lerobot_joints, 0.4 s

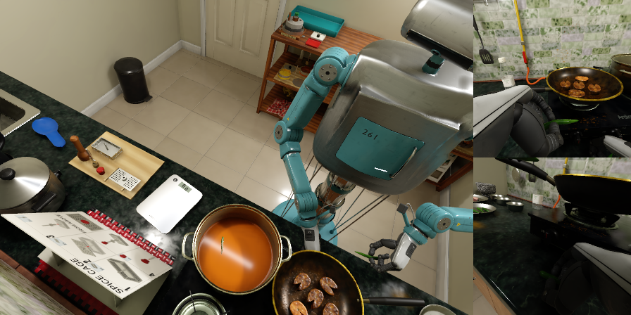R joints 8 13 -43 86 22 -36 33, 368 13 858, -12 49 -87, 97 23 0, 0, tips 18 38 107, 18 63 108, 6 43 74. L joints 12 47 -48 131 3 -58 99, 383 120 1033, 19 -58 -79, -95 -31 0, 0, tips 18 -35 106, 19 -56 108, 6 -44 66. Torso joints 480. Base. Camera 825 -188 1841, -56 -23 -80, -48 87 9
{"right_j1.pos": 7.5, "right_j2.pos": 13.3, "right_j3.pos": -42.8, "right_j4.pos": 86.5, "right_j5.pos": 21.5, "right_j6.pos": -36.2, "right_j7.pos": 33.2, "right_grip.pos": 0, "right_thumb_x.pos": 17.8, "right_thumb_y.pos": 38.4, "right_thumb_z.pos": 106.6, "right_index_x.pos": 17.8, "right_index_y.pos": 62.8, "right_index_z.pos": 108.1, "right_middle_x.pos": 6.1, "right_middle_y.pos": 43.3, "right_middle_z.pos": 74.1, "left_j1.pos": 11.9, "left_j2.pos": 47.0, "left_j3.pos": -48.0, "left_j4.pos": 130.7, "left_j5.pos": 3.1, "left_j6.pos": -58.4, "left_j7.pos": 99.1, "left_grip.pos": 0, "left_thumb_x.pos": 17.6, "left_thumb_y.pos": -35.3, "left_thumb_z.pos": 106.3, "left_index_x.pos": 19.1, "left_index_y.pos": -55.8, "left_index_z.pos": 107.6, "left_middle_x.pos": 6.5, "left_middle_y.pos": -44.1, "left_middle_z.pos": 66.2, "t1.pos": 480.1, "forward.pos": 0.0, "left.pos": 0.0, "turn_left.pos": 0.0}

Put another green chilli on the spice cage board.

{"right_j1.pos": 7.5, "right_j2.pos": 13.4, "right_j3.pos": -42.7, "right_j4.pos": 87.0, "right_j5.pos": 21.6, "right_j6.pos": -36.6, "right_j7.pos": 33.4, "right_grip.pos": 0, "right_thumb_x.pos": 17.8, "right_thumb_y.pos": 40.3, "right_thumb_z.pos": 104.5, "right_index_x.pos": 18.9, "right_index_y.pos": 57.8, "right_index_z.pos": 106.0, "right_middle_x.pos": 6.1, "right_middle_y.pos": 43.3, "right_middle_z.pos": 71.1, "left_j1.pos": 11.9, "left_j2.pos": 47.0, "left_j3.pos": -48.0, "left_j4.pos": 130.7, "left_j5.pos": 3.1, "left_j6.pos": -58.4, "left_j7.pos": 99.1, "left_grip.pos": 1, "left_thumb_x.pos": 17.2, "left_thumb_y.pos": -37.7, "left_thumb_z.pos": 105.2, "left_index_x.pos": 19.0, "left_index_y.pos": -53.6, "left_index_z.pos": 106.7, "left_middle_x.pos": 6.5, "left_middle_y.pos": -44.1, "left_middle_z.pos": 66.3, "t1.pos": 480.1, "forward.pos": 0.0, "left.pos": -0.1, "turn_left.pos": 0.0}
